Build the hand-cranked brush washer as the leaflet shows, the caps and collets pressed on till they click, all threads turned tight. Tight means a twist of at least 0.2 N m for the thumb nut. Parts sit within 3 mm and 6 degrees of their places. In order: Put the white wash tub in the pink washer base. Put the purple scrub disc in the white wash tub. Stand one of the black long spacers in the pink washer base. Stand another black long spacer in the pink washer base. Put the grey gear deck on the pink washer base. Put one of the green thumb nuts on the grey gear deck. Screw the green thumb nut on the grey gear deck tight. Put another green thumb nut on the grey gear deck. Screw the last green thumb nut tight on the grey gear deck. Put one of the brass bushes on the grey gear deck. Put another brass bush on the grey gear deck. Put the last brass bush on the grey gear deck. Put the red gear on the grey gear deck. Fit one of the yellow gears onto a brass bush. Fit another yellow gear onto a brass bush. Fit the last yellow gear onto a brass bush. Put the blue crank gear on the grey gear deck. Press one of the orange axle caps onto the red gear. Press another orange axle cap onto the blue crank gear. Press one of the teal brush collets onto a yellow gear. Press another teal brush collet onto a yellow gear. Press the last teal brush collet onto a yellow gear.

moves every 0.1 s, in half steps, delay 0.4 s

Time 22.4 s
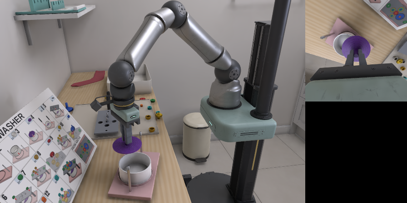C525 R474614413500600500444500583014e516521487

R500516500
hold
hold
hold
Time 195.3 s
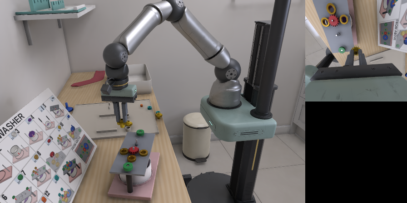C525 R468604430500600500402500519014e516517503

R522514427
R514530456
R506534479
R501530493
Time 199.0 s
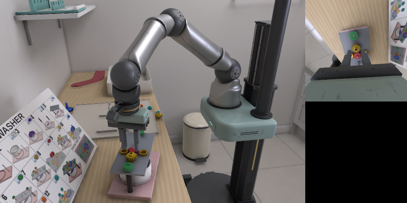C525 R477608400500600500403500525030e513528478

R486514599501524499500e513472562
R486516599500524500500
R486516602500522500500
R486514599500522500500
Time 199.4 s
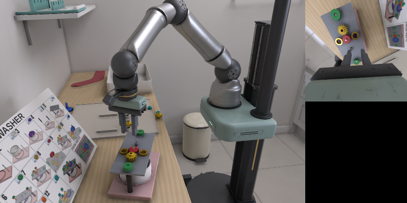C525 R474608420500600500409500541030e517518492

R486514599500522500500
R486514602501524499500
R485516601501524499500
R485518598500522500500e516492545
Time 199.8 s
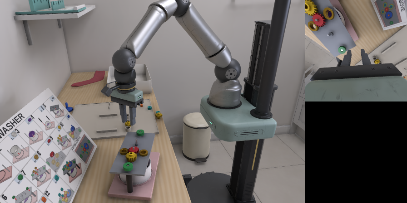C525 R471611443500600500418500557030e521512505

R488520598500522500500
R487530592500524500500
R488540580500522500500
R493552548500516500500
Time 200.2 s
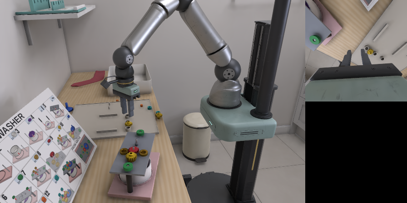C525 R468614465500600500430500571030e526508514

R498558517503508500500
R500548500503502500500
R500532500
R500516500
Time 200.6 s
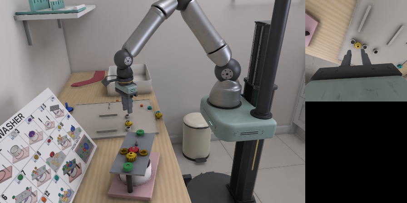C525 R466622484500600499443501582030e527508522

hold
hold
hold
R500510500
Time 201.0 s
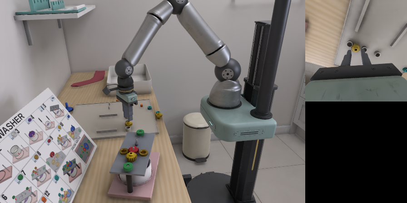C525 R466632485500600500444500583030e522512522

R503520500
R501522499
R500518500
hold
R500502500
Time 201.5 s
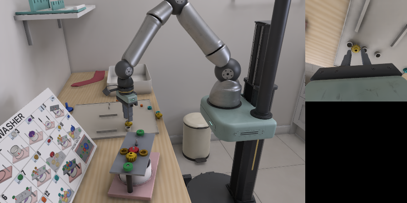C525 R466633485500600500444500583030e521512522

R500500500499500501470
hold
hold
hold
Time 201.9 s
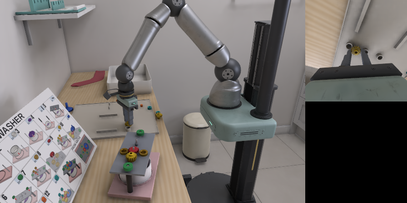C525 R466636485500600500444500583030e519514521

hold
hold
R500472500
R500442500500502500500
R500420500500510500500e543468510
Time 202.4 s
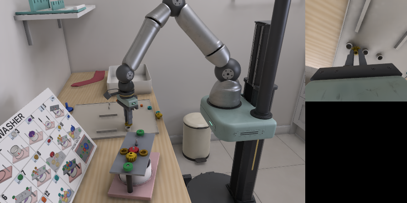C525 R466636485500600500444500583014e519514521

R500408494500518500500
R508408474500520500500
R515420446499522499500
R519444422500522497500
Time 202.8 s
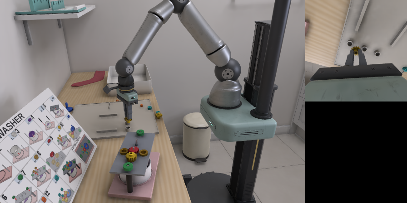C525 R466628485499600500446500584014e523511522

R524466407501522499500
R526480399500522500500
R526486396500522500500
R526492396500522500500
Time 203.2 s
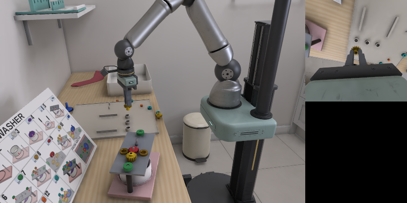C525 R468609477499600500460500592014e533504519

R526492396500522500500e486512457
R528490397500522500500
R528490397499522499500
R529490396497522500500
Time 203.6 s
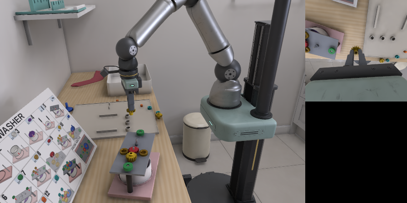C525 R474604454500600500477500597014e534503509

R525492397499522501500
R526494399500522500500
R525500403500520500500
R519516427500516500500
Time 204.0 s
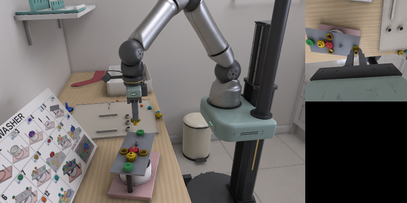C525 R480602431500600500494500600014e530506497

R511532456500510500500
R505536480
R501530493e487510496
R500518500e489506503
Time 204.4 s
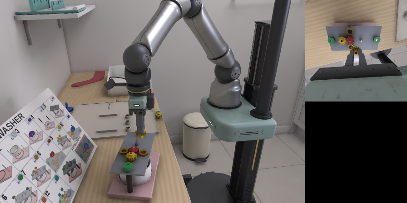C525 R485602409500600500510500600014e528511484

hold
hold
hold
hold
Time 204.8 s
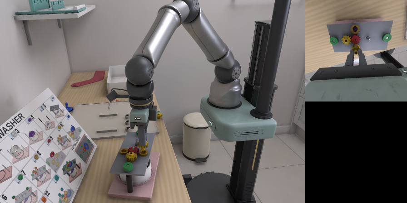C525 R486609405500600500513500599014e526516478

R500502500501502496500
R500506500501502493500
R500512500503502494500
R500512500
R499510499
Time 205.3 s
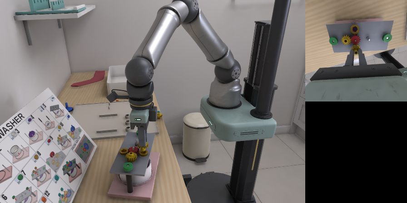C525 R486609405500600500513500599014e525516479

R500510500
R500512500
R500514500
R500512500
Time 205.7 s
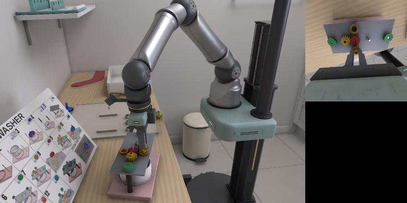C525 R486611405504600502514498599014e523518477

R500508500
R500504500
hold
hold
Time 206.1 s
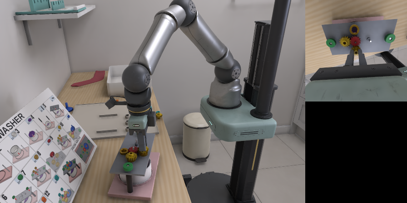C525 R486614405504600502514498599014e523519477

R500500500500500500510
hold
hold
hold
hold
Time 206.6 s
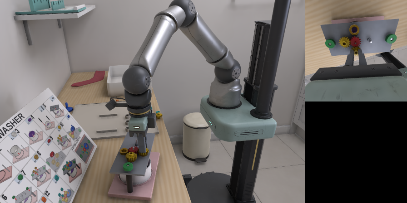C525 R486615405504600502514498599014e522519477

hold
R500474500
R499448507500500500506
R504454539500502500500
R510478575500506500500
R513496597499506501500
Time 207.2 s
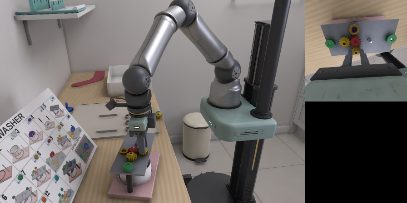C525 R486614405504600502514498599024e522519477

R513508603500504500500
R515514604501504501500
R515516604501506501500
R515514604500506500500e539472553
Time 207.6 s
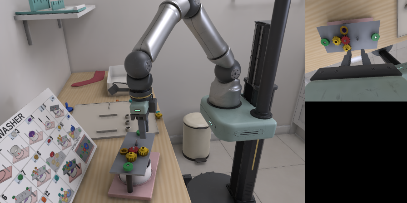C525 R488606416503600501517498599030e528512484

R512514604500504500500e538474550
R513516606500504500500e542476542
R516516603500506500500e544478535
R515516604501506501500e542480531
